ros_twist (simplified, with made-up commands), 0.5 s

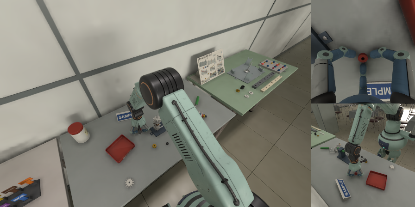R 521 123 -1, 0 0 -100, 61 79 -1, 36, tips 0 -27 133, 22 13 132, -22 13 132. Base. Camera 46 182 755, 65 -24 -73, -35 -94 0

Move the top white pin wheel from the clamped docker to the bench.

twist: {linear: {x: 0.000, y: 0.000, z: 0.107}, angular: {x: 0.00, y: 0.00, z: 0.02}}
gripper: {position: 0.050}
thumb: {thumb_x: 0.000, thumb_y: -0.009, thumb_z: -0.002}
index: {index_x: 0.010, index_y: 0.005, index_z: 0.000}
middle: {middle_x: -0.008, middle_y: 0.004, middle_z: 0.001}
cmd_vel: {linear: {x: 0.000, y: 0.000}, angular: {z: 0.000}}
